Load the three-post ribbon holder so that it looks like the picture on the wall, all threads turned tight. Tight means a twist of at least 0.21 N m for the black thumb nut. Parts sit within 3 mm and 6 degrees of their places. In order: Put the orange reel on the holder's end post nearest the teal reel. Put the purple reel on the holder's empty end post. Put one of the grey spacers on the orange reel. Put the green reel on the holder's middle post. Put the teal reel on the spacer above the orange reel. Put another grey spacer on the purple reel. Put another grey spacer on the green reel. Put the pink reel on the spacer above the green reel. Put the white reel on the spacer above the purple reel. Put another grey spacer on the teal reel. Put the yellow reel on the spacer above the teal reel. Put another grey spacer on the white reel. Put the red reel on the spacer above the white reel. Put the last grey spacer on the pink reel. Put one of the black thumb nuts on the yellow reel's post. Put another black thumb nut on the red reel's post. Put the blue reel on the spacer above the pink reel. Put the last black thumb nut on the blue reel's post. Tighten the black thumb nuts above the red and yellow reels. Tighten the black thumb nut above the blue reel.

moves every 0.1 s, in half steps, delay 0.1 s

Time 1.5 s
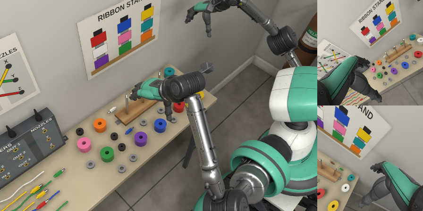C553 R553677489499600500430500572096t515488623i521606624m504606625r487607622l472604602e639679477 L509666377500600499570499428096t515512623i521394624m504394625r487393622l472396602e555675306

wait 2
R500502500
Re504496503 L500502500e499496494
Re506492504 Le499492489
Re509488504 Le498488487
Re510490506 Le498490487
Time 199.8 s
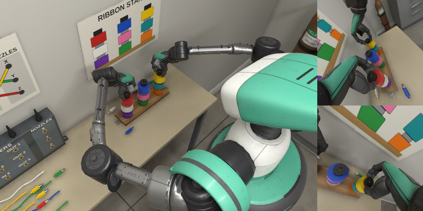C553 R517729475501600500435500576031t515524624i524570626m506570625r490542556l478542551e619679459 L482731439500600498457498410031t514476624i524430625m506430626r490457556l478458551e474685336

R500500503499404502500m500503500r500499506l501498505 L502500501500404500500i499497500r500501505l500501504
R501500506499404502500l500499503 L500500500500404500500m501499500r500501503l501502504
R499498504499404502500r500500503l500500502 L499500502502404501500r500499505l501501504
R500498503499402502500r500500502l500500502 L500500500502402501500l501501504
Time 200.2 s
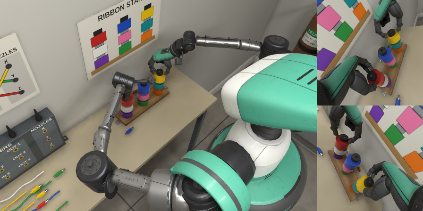C553 R517729475501600501402501517041t515519624i524574626m506575625r490540562l478539555e624677459 L482731438500600498523498403040t515481624i524426625m506425626r490459560l478460555e472685332

R500498500499398502500t500502500i500498500m500499500r500500504l501500504 L502500501500398500500t500499500i500501500m500502500r500500505l500500503
R499498502499396502500t500506500i500494500m500495500 L502500501499396502500t500495500i500505500m500506500r500501503e539506573
R499498502500396500500 L499502502499394502500
R499498502500394500500t500505500i500494500m500495500e387490489 L497500500497394500500t500496500i500505500m500506500
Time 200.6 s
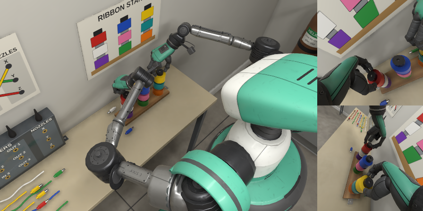C553 R517729475500600501414500449037t515521624i524572626m506573625r490540566l479539559e614680459 L482731439501600500581499441037t515479624i523427625m506428626r490460566l478461559e477687342

R500500500500396500500t500501500i500499500m500498500 L498502499497396500500t500496500i500504500
R498498499500422500500t501505499i499498499m500499499r500500499 L502500497496422502500t501499500i501500500m500501499
R501498498500462497500t501511497i499495498m500496498r500500497l500500498 L502502497497460500500t501494498i500502499m500503498r500500499l501500499
R501498498501516496500t501517495i499492498m500494498 L501500498497516500500t502488497i499504498m499506497r500500497l501500497
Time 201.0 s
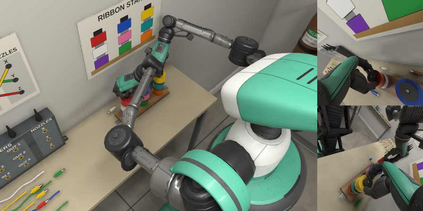C553 R517729475498600500464499407029t515524625i524567625m506569625r490540566l479539560e593678456 L482731439500600500600500505029t514476624i524432625m507432626r490460566l478461559e489688357

R501498498502566497500r500500497l501500497 L501500498498566499500t501487497i499505499m499507498e454496452
R501498498501596498500t501516496i499491498m500495499r500500497e614510523 L502498497500596500500i499505499r500500497l501500497
R502498497500604500500r500500497l501501497 L501498496500604500500t500486497i500505499m500507498r500500497l501499497
R500498497500606500500t503516496r500500497 L500498497500606500500i499506499r500500497
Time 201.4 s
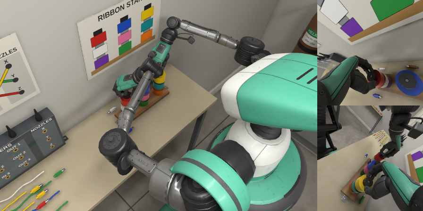C553 R517729476500600501435501424025t514526624i524566625m506567624r490540562l479539557e603679458 L482731439500600499596500472026t516474624i523433625m505433625r490460563l479461556e482687350

R500500497500606503500t504515496i499492498r500500497l500500498 L501498498500606497500t499485496i499508498m500509497r500500497l500500498
R500500497500602503500i499493498r500501497l500500498 L501498498500602497500r500500497l500500498e465486437
R500498497502596501500t504514497l500500498 L501498498501598498500
R500500497500594500500i499494499m500496499r500501498l500501498e525500497 L500498497501596498500t499487496r500499498l500499498
